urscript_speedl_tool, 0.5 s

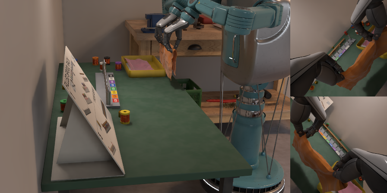R 101 351 1759, 4 100 1, -95 4 -31, 0, tips 15 39 123, 22 52 125, 4 53 124. L 130 351 1598, 4 100 0, 100 -4 3, 0, tips 15 -40 124, 22 -53 125, 5 -52 125. Base. Camera 535, 1 34 94, 100 -3 0

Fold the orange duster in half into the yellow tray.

speedl(in_tool([-0.111, -0.045, 0.002, 0.06, 0.02, 0.00]), a=5) # right
rq_move(255) # right
set_thumb([0.000, 0.000, 0.000]) # right
set_index([0.000, 0.000, 0.000]) # right
set_middle([0.000, 0.000, 0.000]) # right
speedl(in_tool([0.120, 0.013, 0.003, -0.06, 0.02, 0.00]), a=5) # left
rq_move(254) # left
set_thumb([0.000, 0.000, 0.000]) # left
set_index([0.000, 0.000, 0.000]) # left
set_middle([0.000, 0.000, 0.000]) # left
set_base([0.000, 0.000, 0.000])
